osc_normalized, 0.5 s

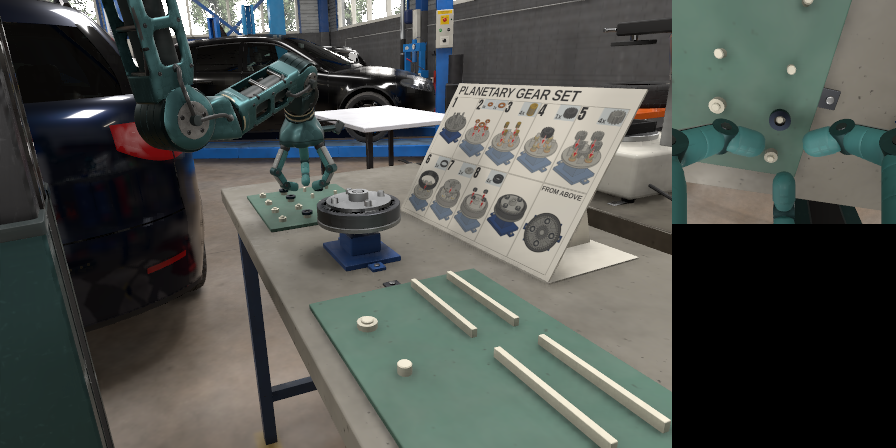R 390 174 64, 0 -1 -100, -45 -89 1, 34, tips 0 -25 136, 22 12 137, -22 13 137. Base. Camera -18 -715 318, 45 83 -32, 87 -49 -5

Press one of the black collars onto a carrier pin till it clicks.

[-0.002, 0.020, -0.080, 0.000, 0.000, 0.011, 0.54, 0.000, 0.000, 0.000, 0.000, 0.000, 0.000, 0.000, 0.000, 0.000, 0.000, 0.000, 0.000]
